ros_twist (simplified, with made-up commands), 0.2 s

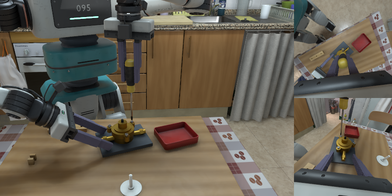R 415 -53 43, 13 79 -60, 99 -16 0, 76. L 408 45 220, 0 0 -100, 71 71 0, 28. Base. Camera 1007 -244 484, -77 45 -45, 50 87 0

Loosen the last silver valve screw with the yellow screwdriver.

right_twist: {linear: {x: 0.000, y: 0.000, z: 0.000}, angular: {x: 0.00, y: 0.00, z: 0.00}}
right_gripper: {position: 0.076}
left_twist: {linear: {x: 0.000, y: -0.004, z: -0.023}, angular: {x: 0.00, y: -0.01, z: -1.03}}
left_gripper: {position: 0.000}
cmd_vel: {linear: {x: 0.000, y: 0.000}, angular: {z: 0.00}}
